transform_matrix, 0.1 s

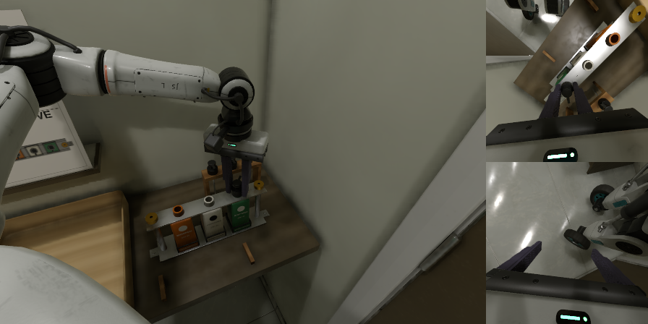R -136 -317 484, 2 35 -94, 89 42 18, 128. L 474 270 947, 0 0 -100, -26 96 0, 30. Base. Head 32 40. Camera 142 45 1371, 65 41 -64, 53 -85 0
right matrix: -0.459 0.888 0.018 -0.136 0.835 0.424 0.352 -0.317 0.305 0.176 -0.936 0.484; gripper: 0.128
left matrix: -0.964 -0.264 0.003 0.474 -0.264 0.964 0.000 0.270 -0.003 0.000 -1.000 0.947; gripper: 0.030
base: 0.000 0.000 0.000
head: 0.560 0.699

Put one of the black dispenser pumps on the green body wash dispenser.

right matrix: -0.459 0.889 0.018 -0.136 0.835 0.424 0.352 -0.317 0.305 0.176 -0.936 0.484
left matrix: -0.979 0.202 0.003 0.474 0.202 0.979 -0.001 0.270 -0.003 0.000 -1.000 0.946; gripper: 0.020
